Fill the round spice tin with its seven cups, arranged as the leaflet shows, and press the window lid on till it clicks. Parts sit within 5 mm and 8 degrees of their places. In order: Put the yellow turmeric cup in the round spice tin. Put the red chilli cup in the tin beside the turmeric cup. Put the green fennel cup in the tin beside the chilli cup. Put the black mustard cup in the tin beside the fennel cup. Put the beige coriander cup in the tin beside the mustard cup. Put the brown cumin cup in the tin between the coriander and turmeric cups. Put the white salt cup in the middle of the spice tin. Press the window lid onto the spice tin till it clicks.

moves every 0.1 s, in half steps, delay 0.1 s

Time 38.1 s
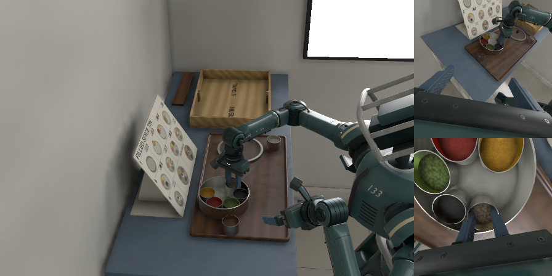C535 R518806611500600500423500564030e577755658 L548741509459561568586500552110e588762423

R500502500500498500490
R500502500500498500490
R500500500500500500490
hold
hold
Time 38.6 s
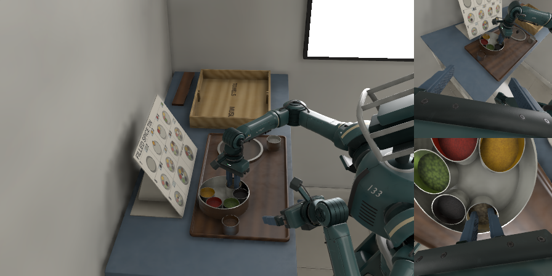C535 R518806611500600500422500563020e577755658 L548741509459561568586500552110e588762423

hold
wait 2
R500474500
R499450494
R496442464
R495452432
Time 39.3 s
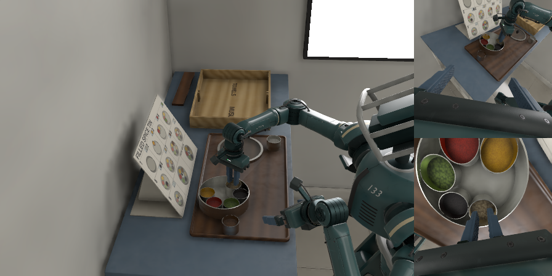C535 R518799610500600500423500563018e576753658 L548741509459561568586500552110e588762423

R492472408
R491490396
R490500390
R490504390e446494431
R490508392
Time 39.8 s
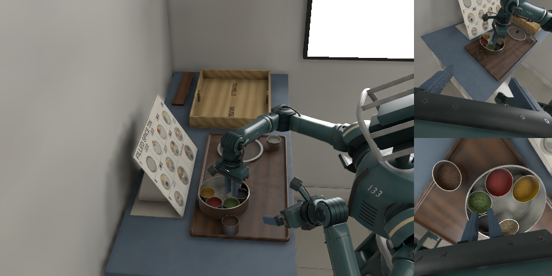C535 R516794589500600501423500563018e563752645 L548741509459561568586500552110e588762423

R491512398
R493512414
R495512438
R497506468498500500500
R499502490
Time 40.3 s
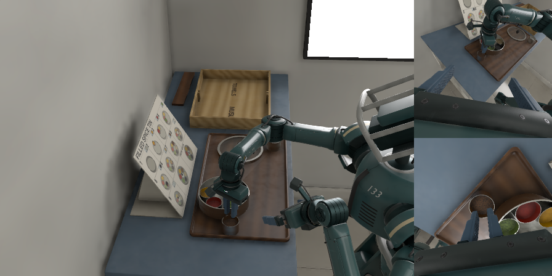C535 R514797565500600501423500563018e553752628 L548741508459561568586500552110e588762423

R500500500
hold
R500504500
R500516500
R498530502
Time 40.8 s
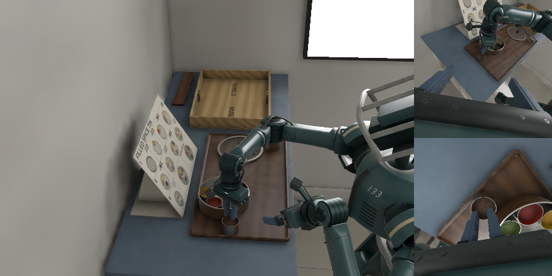C535 R514798564500600500423500563018e553752627 L548741509459561568586500552110e588762423

R498540502
R500538502
R500528500
R500516500500500500516
hold
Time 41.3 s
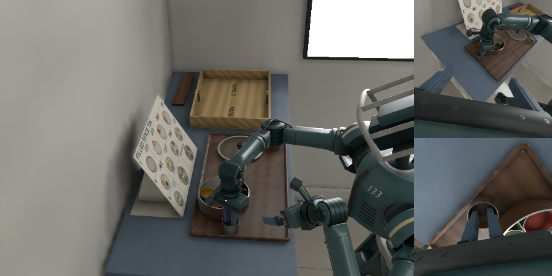C535 R514806564500600500423500563018e553756628 L548741509459561568586500552110e588762423

hold
hold
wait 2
R500476500
R500448500
R499420506
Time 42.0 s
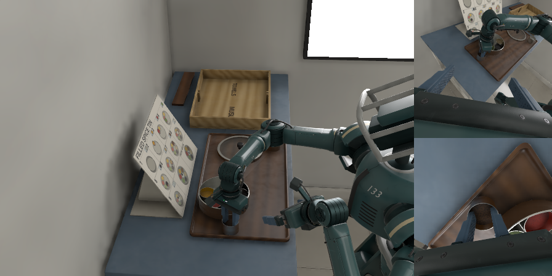C535 R514805564500600500423501563031e553756628 L548741509459561568586500552110e588762423

R496414521
R490434553
R483466582
R477490601
R475498603
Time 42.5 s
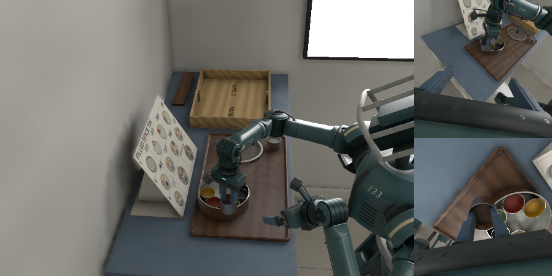C535 R512789574500600500423500563031e556749633 L548741508459561568586500552110e588762423

R477500603
R477500603
R477504603
R478508597
R482514576
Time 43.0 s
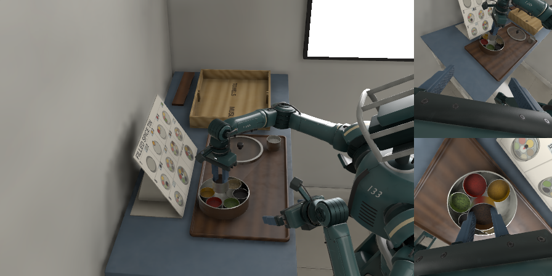C535 R505789600500600500423500563031e563749645 L548741509459561568586500552110e588762423

R488518554
R495516527
hold
hold
hold
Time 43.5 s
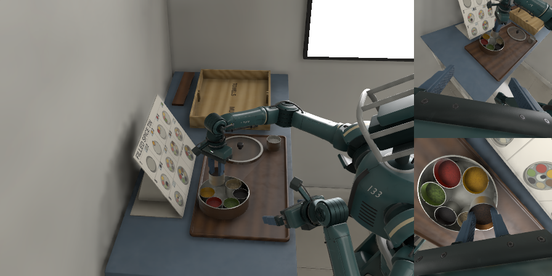C535 R503792612500600500423500563031e567750649 L548741509459561568586500552110e588762423

hold
hold
R500498498
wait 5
R502504500
R502508500
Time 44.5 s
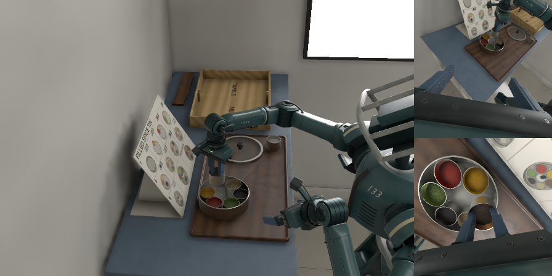C535 R503792612500600500423500563031e567750649 L548741509459561568586500552110e588762423

R500510500
R500510500
R500510500
R500510500
R500510500
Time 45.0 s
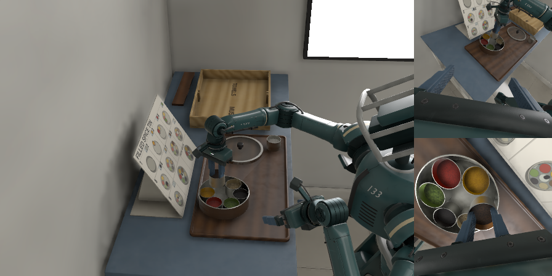C535 R503794612500600500423500563031e567751649 L548741509459561568586500552110e588762423

R500510500
R500508500
hold
hold
hold
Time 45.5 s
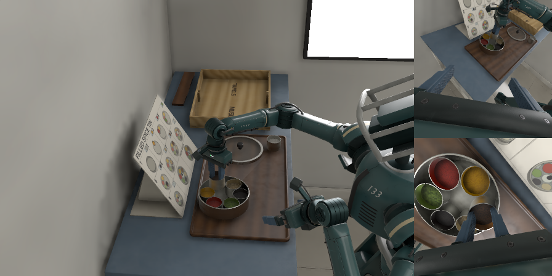C535 R503796612500600500423500563031e567752649 L548741509459561568586500552110e588762423

R500520502
R498538504
R498546504
R496536504
R498524502
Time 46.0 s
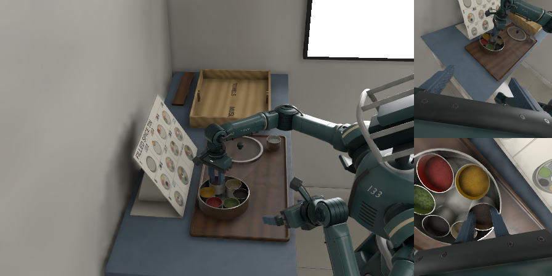C535 R503803613501600500423500563031e567754650 L548741509459561568586500552110e588762423

hold
R500504500
hold
R500500500500500500490
R500500500500500500490
R500500500500500500490
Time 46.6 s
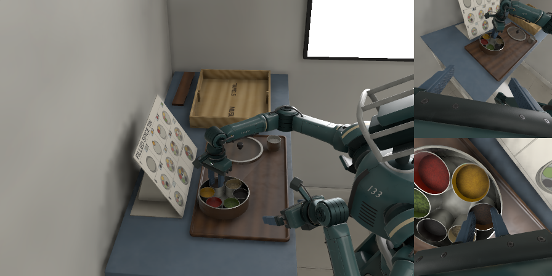C535 R502806613500600500423500563030e568755650 L548741509459561568586500552110e588762423

R500500500500500500497
hold
hold
hold
hold
